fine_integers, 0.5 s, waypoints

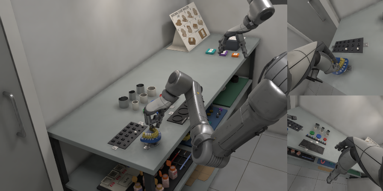R 515 -249 308, 0 0 -100, 100 0 0, 104, tips 9 -10 133, 25 112 135, 7 113 135, -11 113 131. L 643 150 81, 0 0 -100, -61 -79 0, 0, tips 17 -40 134, 17 -62 135, 7 -47 78, -10 -43 69. Base. Camera -137 938 843, 64 -60 -48, -72 -69 -8
51527,-24913,30794,-22198,-22210,18,10370,876,-997,13307,2489,11224,13492,652,11267,13535,-1137,11307,13135,64291,14972,8081,-29714,10092,0,0,1674,-3965,13429,1716,-6208,13514,723,-4743,7767,-1047,-4345,6912,0,0,0

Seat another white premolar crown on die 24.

51499,-24956,30793,-22203,-22213,35,10370,877,-993,13308,2491,11221,13493,655,11266,13535,-1140,11305,13136,64111,14916,7697,-29916,9451,41,0,1668,-4158,13373,1709,-6056,13464,718,-4733,7745,-1050,-4346,6903,-1,5,1
